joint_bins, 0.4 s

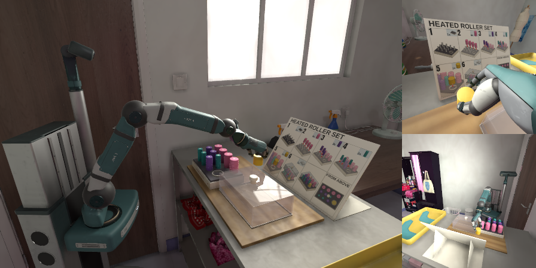R joints -17 23 87 21 49, 704 238 123, 20 54 -82, 94 -34 0, 24, tips 15 20 124, 15 74 125, 6 43 66. Torso joints 411. Base. Camera 501 -704 550, -6 95 -32, 100 5 -2

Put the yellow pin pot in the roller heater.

128 83 156 145 128 24 128 128 128 128 128 128 128 128 127 128 128 128 128
